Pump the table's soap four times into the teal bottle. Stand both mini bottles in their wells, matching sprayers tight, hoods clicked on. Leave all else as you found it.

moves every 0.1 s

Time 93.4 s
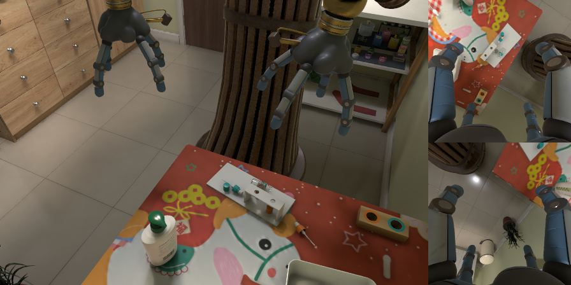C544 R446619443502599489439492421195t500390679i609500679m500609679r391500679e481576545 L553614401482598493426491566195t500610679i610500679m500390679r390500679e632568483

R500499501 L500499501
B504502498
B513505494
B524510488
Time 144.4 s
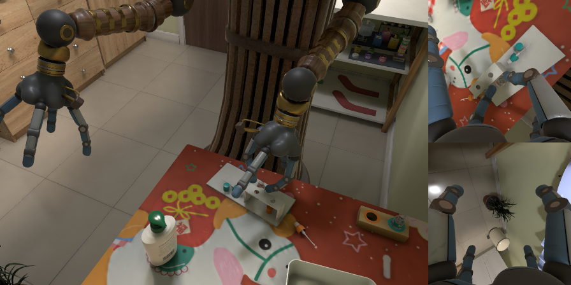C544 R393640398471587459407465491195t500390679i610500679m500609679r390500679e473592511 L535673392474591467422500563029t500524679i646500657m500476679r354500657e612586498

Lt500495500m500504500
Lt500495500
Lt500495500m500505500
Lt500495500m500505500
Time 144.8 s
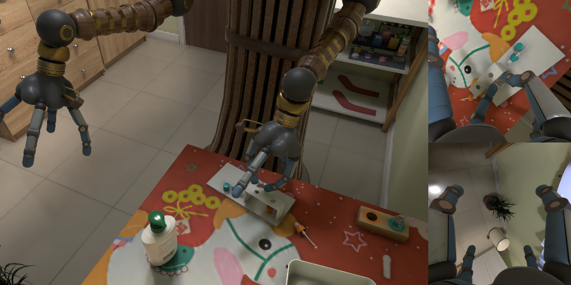C544 R393640398471587459407465491195t500390679i610500679m500609679r390500679e473592511 L535673392474591467422500563019t500518679i646500657m500480679r354500657e612586498

Lt500495500m500505500
Lt500495500m500505500
Lt500499499m500501499
Lt500496497i498500502m500506496r502500502
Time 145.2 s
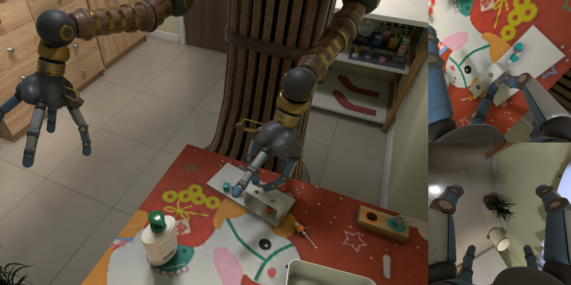C544 R393640398471587459407465491195t500390679i610500679m500609679r390500679e473592511 L535672392474591467422500563013t500515680i646500657m500482680r354500657e612586498

Lt500494496i493500506m500510494r507500506
L501499501t500492495m500512493
L503496503i492500506m500511494r508500506
L504492505i492500506r508500506
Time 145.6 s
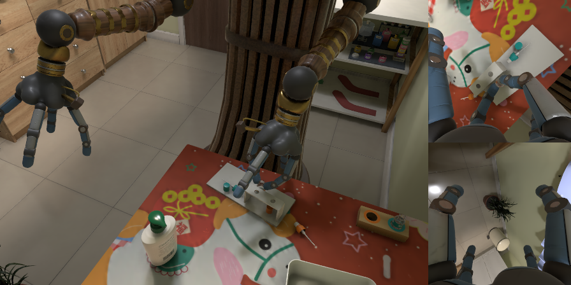C544 R393640398471587459407465491195t500390679i610500679m500609679r390500679e473592511 L536672393474591467422500563011t500514678i638500664m500484678r362500664e612586499

L504487505i492500506r508500506
L503484504i492500505r508500505
L502485503i492500505r508500505
L501488502i492500505r508500505
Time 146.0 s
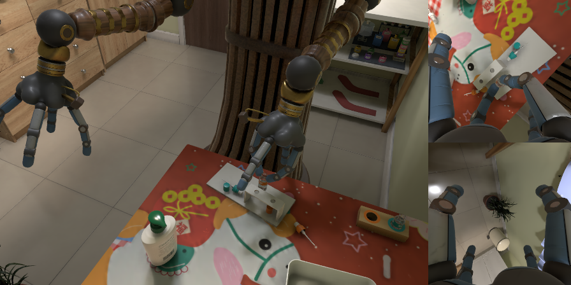C544 R393640398471587459407465491195t500390679i610500679m500609679r390500679e473592511 L537665394473591467422500563011t500514678i628500671m500484678r372500671e614585502

L501493501i492500505r508500505
Li491500505r509500505
hold
hold
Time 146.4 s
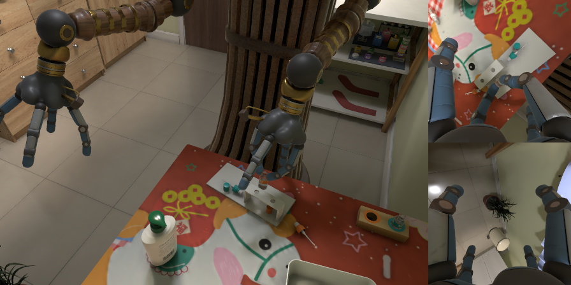C544 R393640398471587459407465491195t500390679i610500679m500609679r390500679e473592511 L537664394474591467422500563011t500514678i619500676m500484678r381500676e614585502

L502488500499499500500
L506479499498497500500t500493497i498500501r502500501
L519481497497492500500
L533487494495487500500e506492517
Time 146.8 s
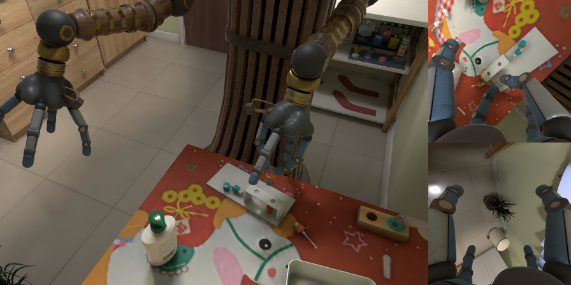C544 R393640398471587459407465491195t500390679i610500679m500609679r390500679e473592511 L543657392477589462417502555011t500514679i618500677m500484678r382500677e615583505

L544491490494485500500
L552495489493484500500
L555497488492483500500
L556498488491482500500e496489523
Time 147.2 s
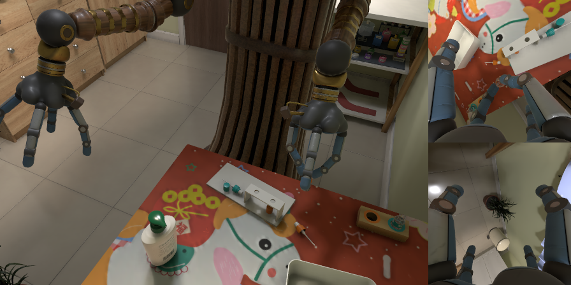C544 R393640398471587459407465491195t500390679i610500679m500609679r390500679e473592511 L566655386488585448406506532011t500514679i617500677m500484678r383500677e616579516

L556497488490482501500
L555497488490483501500
L553498488490485502500
L550498490491486502500e495496510
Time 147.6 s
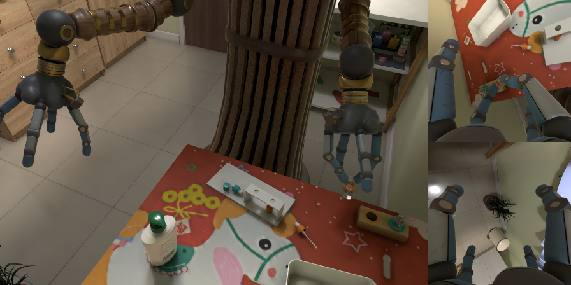C544 R393640398471587459407465491195t500390679i610500679m500609679r390500679e473592511 L590654380499576435400505507011t500514679i617500677m500484678r383500677e612575524

L545499491491487502500e500497505
L538502492492488502500e503498502
L527509494493491501500e502500499
L515515497495494501500e498502497
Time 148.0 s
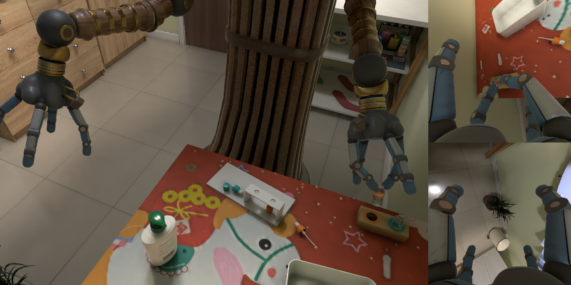C544 R393640398471587459407465491195t500390679i610500679m500609679r390500679e473592511 L605656376508569428400502491011t500514679i617500677m500484678r383500677e614574525

L507515499497496501500e495503497
L502512501e495503497
L500506501e496502498
Le498501499
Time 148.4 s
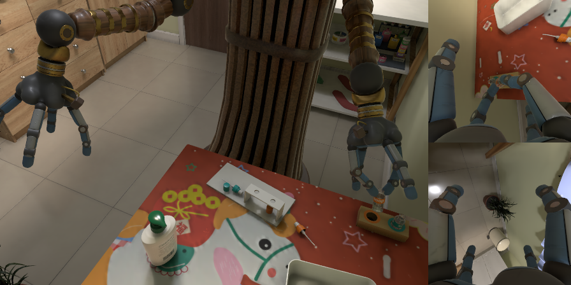C544 R393640398471587459407465491195t500390679i610500679m500609679r390500679e473592511 L606660376509568427401501489011t500514679i617500677m500484678r383500677e613575524

hold
hold
hold
hold
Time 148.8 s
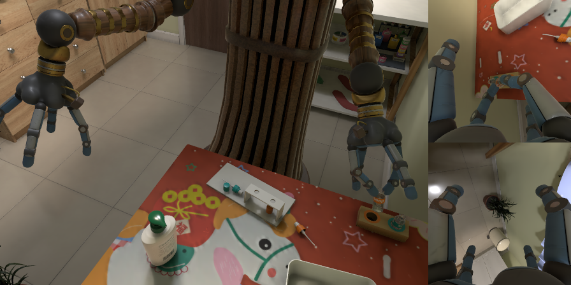C544 R393640398471587459407465491195t500390679i610500679m500609679r390500679e473592511 L606660376509568427401502489011t500514679i617500677m500484678r383500677e612575524

hold
L501506501
L501513502499500501500
L501514502
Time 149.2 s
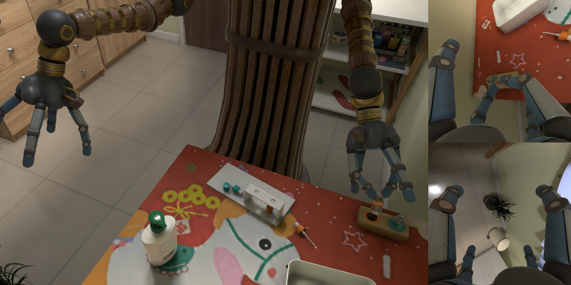C544 R393640398471587459407465491195t500390679i610500679m500609679r390500679e473592511 L606664376509567427401501489011t500514679i617500677m500484678r383500677e612575523

L501512502
L500510502
L500506501500500501500
L501504501
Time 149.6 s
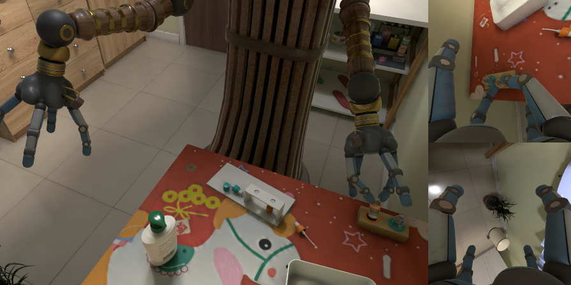C544 R393640398471587459407465491195t500390679i610500679m500609679r390500679e473592511 L606668376508567427401500489011t500514679i617500677m500484678r383500677e610576522

L501503502
L500503502
L500502502
L500501501502500500500
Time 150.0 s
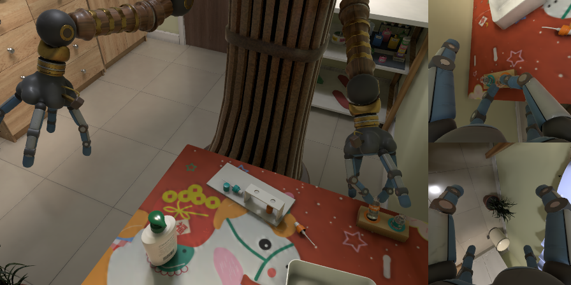C544 R393640398471587459407465491195t500390679i610500679m500609679r390500679e473592511 L606669377508568427401500489011t500514679i617500677m500484678r383500677e610577522

L501500499505500500500e515501492
L501498495510500501500e523503484
L502497493514500502500e523506477
L502498492516500502500e518508473
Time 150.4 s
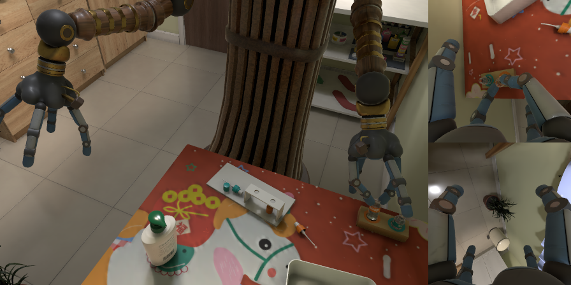C544 R393640398471587459407465491195t500390679i610500679m500609679r390500679e473592511 L606669375507579439401500489011t500514679i617500677m500484678r383500677e618578516

L501499492516500502500
L500499492515500502500
L501499493513500501500
L501499496507500501500
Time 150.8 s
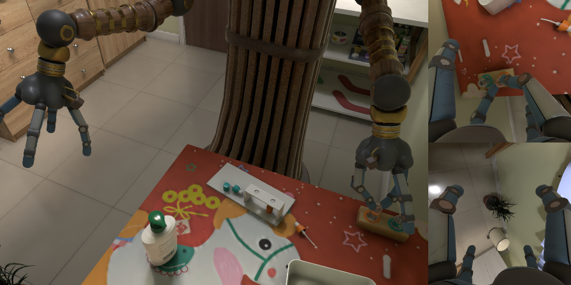C544 R393640398471587459407465491195t500390679i610500679m500609679r390500679e473592511 L606669372505590456401500489011t500514679i617500677m500484678r383500677e620582504

L500499500502500500500
hold
L500499501
L500500500
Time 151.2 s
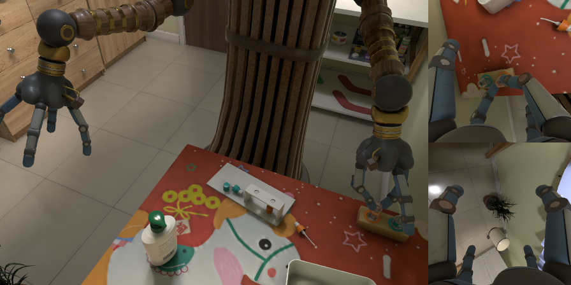C544 R393640398471587459407465491195t500390679i610500679m500609679r390500679e473592511 L606669372505590457401500489011t500514679i617500677m500484678r383500677e620583503

L500503500
L500506501
L500506501
L500505500
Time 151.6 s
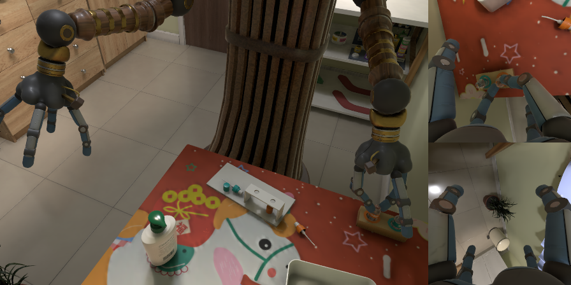C544 R393640398471587459407465491195t500390679i610500679m500609679r390500679e473592511 L606672372505590457401500489011t500514679i617500677m500484678r383500677e619583502

L500504500
L501503501
hold
Lt500494496i499500500m500507496r501500500
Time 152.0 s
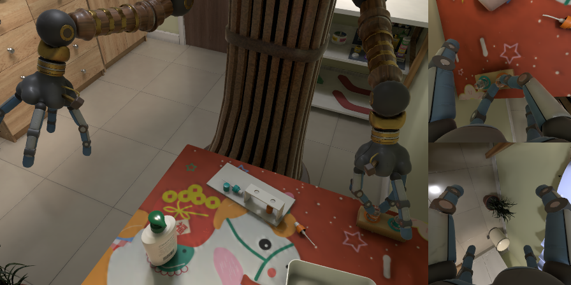C544 R393640398471587459407465491195t500390679i610500679m500609679r390500679e473592511 L607673372505590457401500489011t500514679i617500677m500484678r383500677e619583502

Lt500498499i499500500m500503499r501500500
Lt500501500i501500500m500499500r499500500
Lt500502500i501500500m500499500r499500500
Lt500502500m500498500
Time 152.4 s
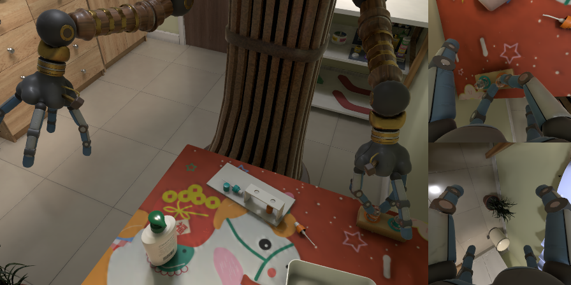C544 R393640398471587459407465491195t500390679i610500679m500609679r390500679e473592511 L607673372505590457401500489015t500516679i618500677m500482679r382500677e619583502

Lt500502500m500498500
Lt500507500i505500497m500494500r495500497
Lt500510500i515500491m500492500r485500491
Li517500490r483500490
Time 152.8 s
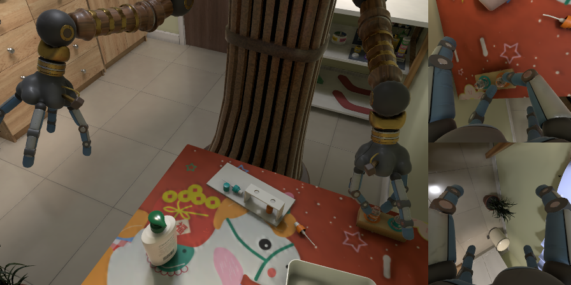C544 R393640398471587459407465491195t500390679i610500679m500609679r390500679e473592511 L607673372505590457401500489029t500524679i626500672m500476678r374500672e619583502

Li516500489r484500489
Li515500489r485500489
Li511500491r489500491
Li508500494r492500494
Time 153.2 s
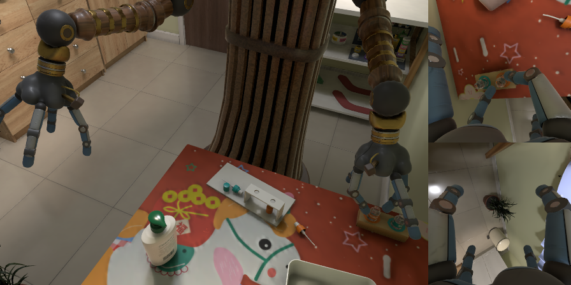C544 R393640398471587459407465491195t500390679i610500679m500609679r390500679e473592511 L607673372505590457401500489034t500527679i643500660m500473678r357500660e619583502

hold
Li502500498r498500498
L499498501
L498488501501499501500t500497499i499500501m500504499r501500501
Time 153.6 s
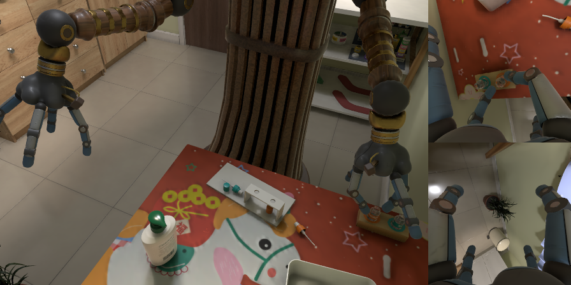C544 R393640398471587459407465491195t500390679i610500679m500609679r390500679e473592511 L606672372505590457401500489034t500527679i645500658m500473678r355500658e619583502

L495479501502498502500t500499500i501500499m500501500r499500499e501501498
L481480498505493504500t500498499i499500501m500503499r501500501e492506488
L465486496510488505500t500501501i500500499m500499501r500500499e479513476
L452493494513485506500
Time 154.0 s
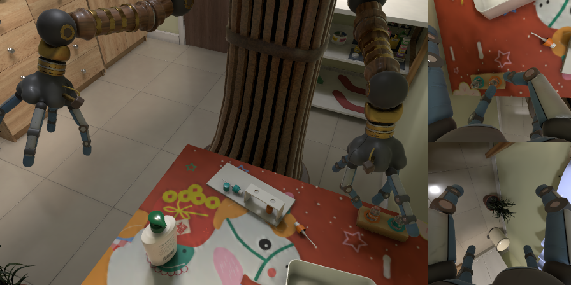C544 R393640398471587459407465491195t500390679i610500679m500609679r390500679e473592511 L596665371504595468403495476031t500525678i645500658m500475678r355500658e615586497

L443500493513484506500i501500499r499500499
L441502493513484505500
L444501494513485505500
L451501495512486504500
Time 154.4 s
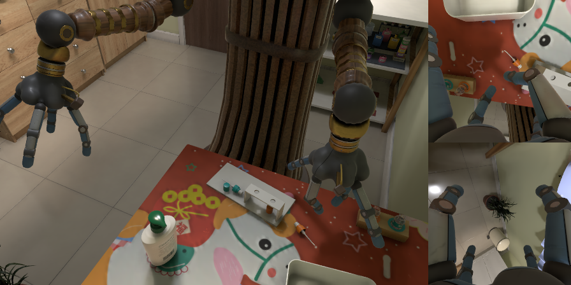C544 R393640398471587459407465491195t500390679i610500679m500609679r390500679e473592511 L570667369502599487412495452032t500526679i646500657m500474679r354500657e601592480

L457501496510488503500
L466503497509490502500
L475506498507492502500
L486509499504495501500
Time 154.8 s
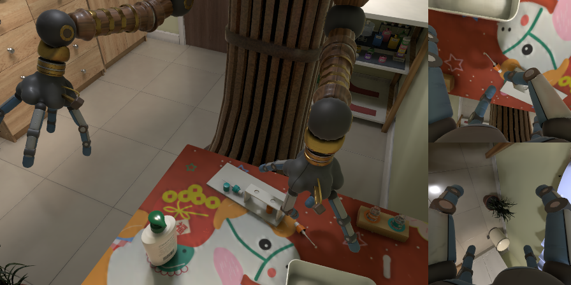C544 R393640398471587459407465491195t500390679i610500679m500609679r390500679e473592511 L557669368500600499420500439032t500526679i646500657m500474679r354500657e592593468

L496510501
L500506501501500501500
hold
hold
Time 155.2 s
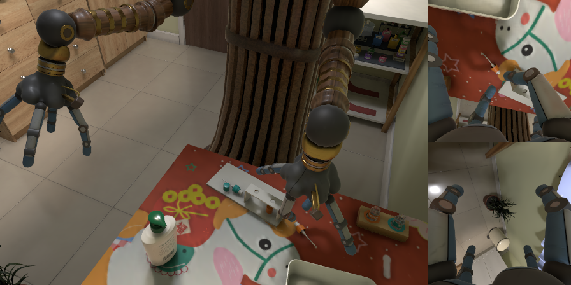C544 R393640398471587459407465491195t500390679i610500679m500609679r390500679e473592511 L556671368500600501421500439032t500526679i646500657m500474679r354500657e590593466

hold
hold
L504509496499500500500
L508519491499501500500
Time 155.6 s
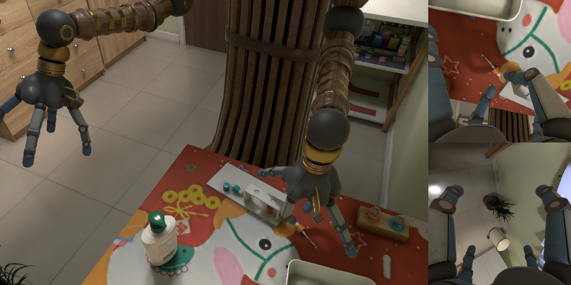C544 R393640398471587459407465491195t500390679i610500679m500609679r390500679e473592511 L557673367500600500421500439032t500526679i646500657m500474679r354500657e590593466

L508524491
L506524493
L503520497
L501514500
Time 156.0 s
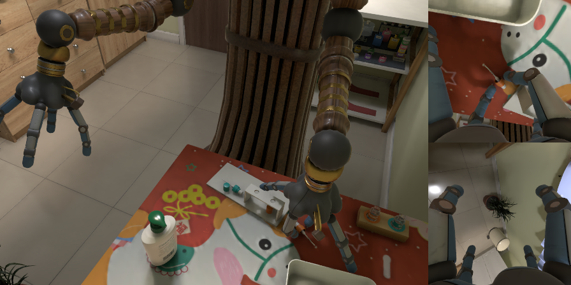C544 R393640398471587459407465491195t500390679i610500679m500609679r390500679e473592511 L559684364500600500420500440032t500526679i646500657m500474679r354500657e588593462

L501506501
L501501501
hold
Lt500497500m500503500
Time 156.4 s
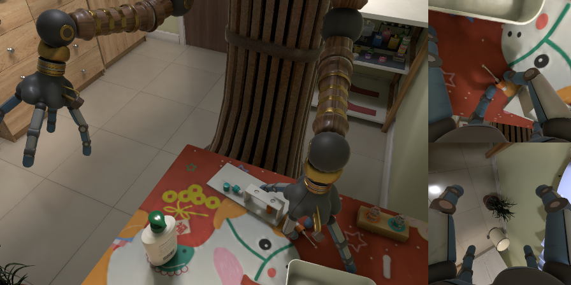C544 R393640398471587459407465491195t500390679i610500679m500609679r390500679e473592511 L559685364500600500420500440032t500526679i646500657m500474679r354500657e588593462

Lt500494500m500505500
Lm500505500
Lt500494500m500505500
Lt500494500m500505500
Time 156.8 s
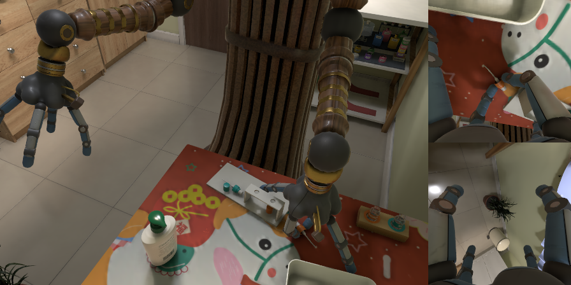C544 R393640398471587459407465491195t500390679i610500679m500609679r390500679e473592511 L559685364500600500420500440020t500519679i646500657m500480679r354500657e588593462

Lt500494500m500505500
Lt500498498m500503498
Lt500496496i495500504m500508495r505500504
L500500501t500494496i492500506m500510494r508500506
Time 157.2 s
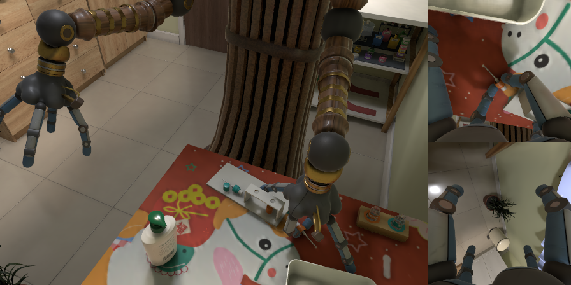C544 R393640398471587459407465491195t500390679i610500679m500609679r390500679e473592511 L559685364500600500420500440018t500518679i645500658m500481679r355500658e588593462

L500494500i492500506m500509495r508500506
L500487501t500493497i492500506r508500506
L500485501i492500506r508500506
L501487501i492500505r508500505
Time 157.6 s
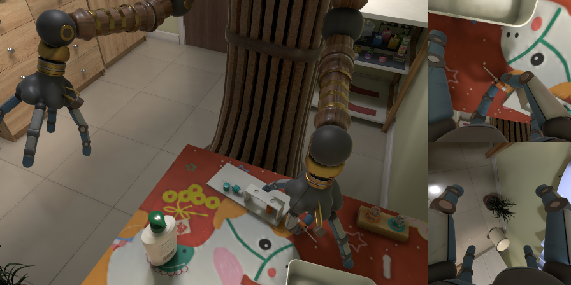C544 R393640398471587459407465491195t500390679i610500679m500609679r390500679e473592511 L559680364500600500420499440016t500518679i634500667m500482678r366500666e589593463

L501492501i492500505r508500505
Li492500505r508500505
Li493500504r507500504
Li493500504r507500504
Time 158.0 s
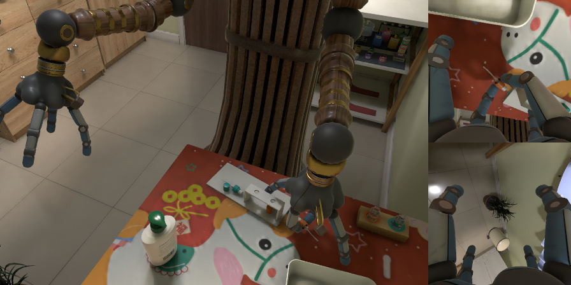C544 R393640398471587459407465491195t500390679i610500679m500609679r390500679e473592511 L559679364500600500420500440016t500518679i625500672m500482678r375500672e589593463

L501498501500501499500i493500504r507500504
L505491503500503499500
L511486505500505500500i494500503r506500503
L522494509500507500500
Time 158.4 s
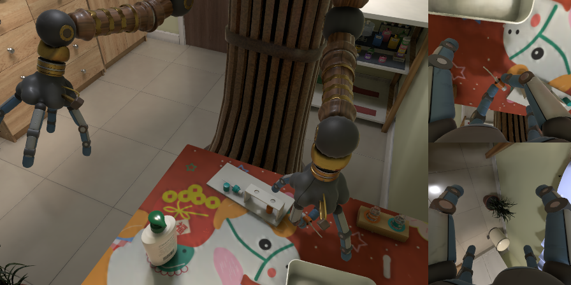C544 R393640398471587459407465491195t500390679i610500679m500609679r390500679e473592511 L563676365500600500417500444016t500518679i618500676m500482678r382500676e590593465

L529506512500508500500
L525515512500508500500t500493496m501507497r502500501
L516518507500507500500
L509516504
